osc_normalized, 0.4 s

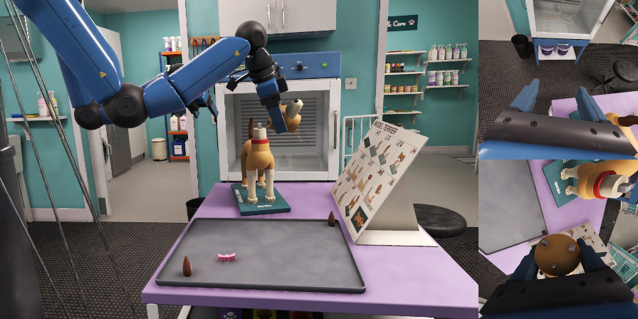R 628 -162 300, 39 18 -90, 34 88 32, 71. L 519 317 295, 47 60 -64, 79 -62 0, 73. Base. Camera 286 -963 393, 26 94 -22, 96 -28 -4

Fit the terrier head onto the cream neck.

[0.011, 0.238, 0.095, 0.361, 0.137, -0.244, -0.32, 0.000, 0.000, 0.000, 0.000, 0.000, 0.000, -0.55, 0.000, 0.000, 0.000]
